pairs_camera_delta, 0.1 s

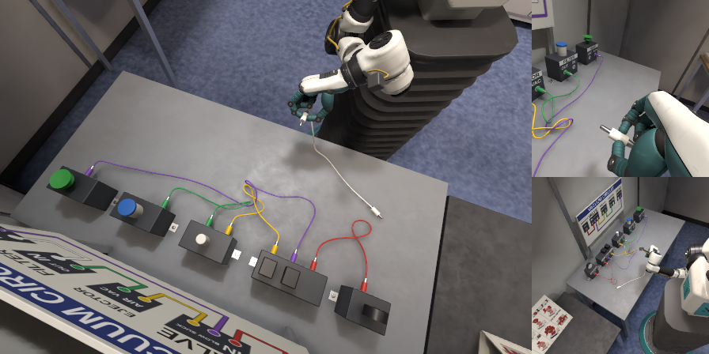R 93 -147 620, -27 67 70, -94 -34 -4, 3, tips 18 34 106, 18 57 108, 6 45 63, -10 43 56, -22 42 51. Base. Camera 718, 0 -35 -94

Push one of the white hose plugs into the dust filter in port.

position x=+0 y=+0 z=+0 grip=-3 thumb thumb_x=+0 thumb_y=+3 thumb_z=-2 index index_x=+1 index_y=-6 index_z=-3 middle middle_x=+0 middle_y=-1 middle_z=+0 ring ring_x=+0 ring_y=-1 ring_z=+0 little little_x=+1 little_y=-1 little_z=+0 | base forward=-15 left=-37 turn_left=+0.0
